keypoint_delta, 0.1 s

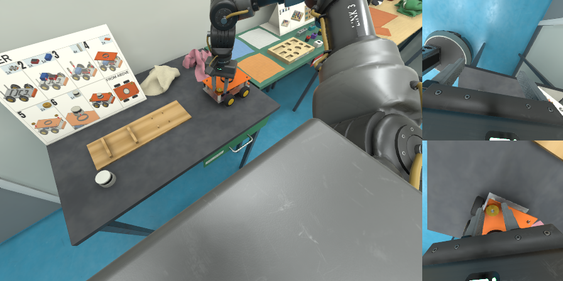R 36 454 543, 0 100 0, -96 0 27, 36. L -558 363 21, 0 100 0, -65 0 76, 110. Base. Head -36 58. Camera 1325, 0 84 54, 100 0 0

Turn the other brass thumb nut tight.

R500500500500500503499500497 L500500500
